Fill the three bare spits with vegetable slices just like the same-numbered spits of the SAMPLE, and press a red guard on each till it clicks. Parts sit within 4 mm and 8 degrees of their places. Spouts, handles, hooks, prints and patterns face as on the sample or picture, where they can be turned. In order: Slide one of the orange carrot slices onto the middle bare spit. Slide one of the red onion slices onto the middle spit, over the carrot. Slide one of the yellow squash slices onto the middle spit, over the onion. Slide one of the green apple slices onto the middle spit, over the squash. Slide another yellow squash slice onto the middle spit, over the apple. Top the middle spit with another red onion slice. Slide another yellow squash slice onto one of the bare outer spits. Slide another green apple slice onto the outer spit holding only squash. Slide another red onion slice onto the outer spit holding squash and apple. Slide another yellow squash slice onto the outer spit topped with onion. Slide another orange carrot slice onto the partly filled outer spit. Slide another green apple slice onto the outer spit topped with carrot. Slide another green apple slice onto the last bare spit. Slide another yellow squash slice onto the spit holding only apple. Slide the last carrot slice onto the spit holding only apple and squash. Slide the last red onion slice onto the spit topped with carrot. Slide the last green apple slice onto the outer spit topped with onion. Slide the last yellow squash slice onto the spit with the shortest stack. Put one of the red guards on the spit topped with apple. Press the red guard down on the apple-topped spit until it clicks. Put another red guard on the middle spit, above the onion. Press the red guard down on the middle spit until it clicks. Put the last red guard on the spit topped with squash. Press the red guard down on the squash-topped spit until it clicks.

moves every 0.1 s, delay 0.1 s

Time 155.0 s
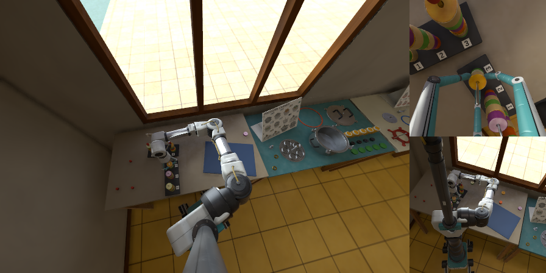C561 R429754331500600500563500422038t500475699i521513699m477513699e512676362

R500508499t500499500i501500500m499500500
Rt500499500i501501500m499501500
Rt500499500i501501500m498501500
Rt500498500i501501500
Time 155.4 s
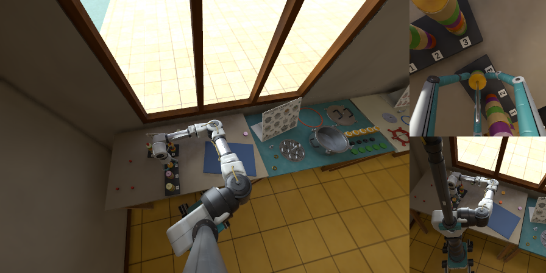C561 R429759331500600500563500422041t500473699i523513699m476514699e512678362

Ri501501500
Ri502501500
R500497498t500498500i504502500m498502500
R500485498t500494500i506503500m495503500
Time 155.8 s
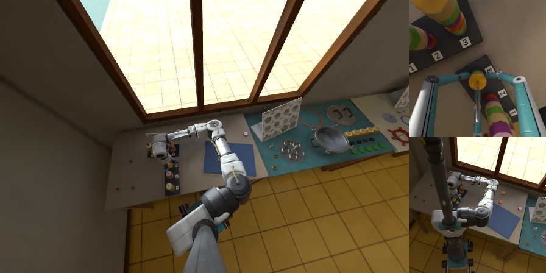C561 R429759331500600500563500422045t500471699i525515699m475514699e512678362

R500469498
R499451499
R501440499t500503500i498499500m502499500
R506436503i495497499m505497499
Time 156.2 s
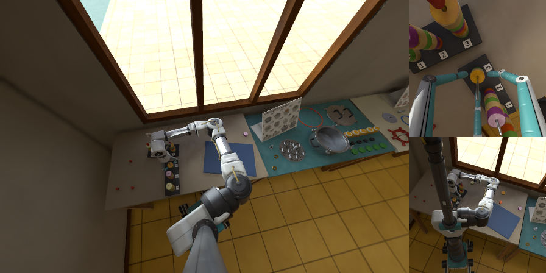C561 R429747331500600500563500422056t500465699i530517699m470517699e512674363

R515440507t500501500i498499500m502499500
R531460517t500502500i497498500m503498500
R546482525t500500501i501501500m499501500e552486508
R556501532m499501500
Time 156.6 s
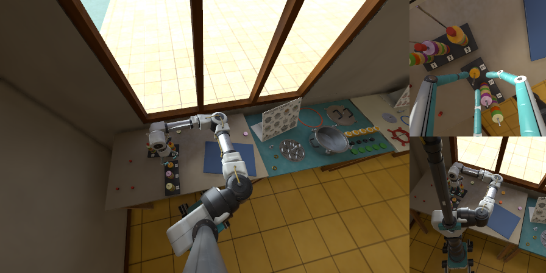C561 R436729335499600500563501422048t500469699i526515699m474515699e517665366

R559509533t500499500i502501500
R558513533
R557514532
R557514532
